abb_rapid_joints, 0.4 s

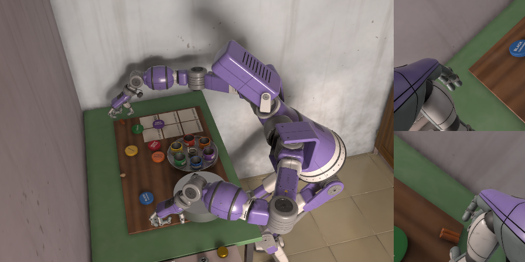R joints 112 45 -70 39 85 -56 -15, 705 -435 41, 0 0 -100, 100 9 0, 32, tips 15 14 109, 16 80 109, 7 44 74, -10 40 66. L joints 128 71 -89 107 76 -62 30, 559 301 116, 0 0 -100, -99 17 0, 79, tips 15 1 125, 24 -93 126, 6 -94 126, -10 -40 66. Torso joints 327. Base. Camera 572 1262 1396, -10 -74 -67, -98 18 -5
T_ROB_R: MoveAbsJ [112.2,45.0,-70.1,39.2,84.8,-55.7,-15.1], vmax, fine, tool0;
T_ROB_R: g_MoveTo 32.2;
T_ROB_R: Set_thumb [15.3,14.5,108.7];
T_ROB_R: Set_index [15.6,79.6,109.2];
T_ROB_R: Set_middle [6.6,43.7,74.4];
T_ROB_R: Set_ring [-10.4,40.4,65.7];
T_ROB_L: MoveAbsJ [128.5,71.3,-89.0,107.0,76.2,-62.4,29.6], vmax, fine, tool0;
T_ROB_L: g_MoveTo 79.1;
T_ROB_L: Set_thumb [14.6,0.5,124.6];
T_ROB_L: Set_index [24.0,-93.2,125.5];
T_ROB_L: Set_middle [6.2,-94.0,125.7];
T_ROB_L: Set_ring [-10.2,-40.1,65.9];
Set_torso [326.8];
Set_base [0.0,0.0,0.0];

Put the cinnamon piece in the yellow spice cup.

T_ROB_R: MoveAbsJ [111.8,44.4,-70.0,38.4,84.7,-55.0,-15.5], vmax, fine, tool0;
T_ROB_R: g_MoveTo 31.3;
T_ROB_R: Set_thumb [15.8,15.4,107.8];
T_ROB_R: Set_index [16.1,78.1,108.1];
T_ROB_R: Set_middle [6.6,43.7,73.6];
T_ROB_R: Set_ring [-10.4,40.4,65.3];
T_ROB_L: g_MoveTo 79.2;
T_ROB_L: Set_thumb [14.7,1.0,124.6];
T_ROB_L: Set_index [24.0,-93.4,125.5];
T_ROB_L: Set_middle [6.1,-94.1,125.8];
T_ROB_L: Set_ring [-10.2,-40.0,65.5];
Set_base [-0.1,-0.1,0.0];
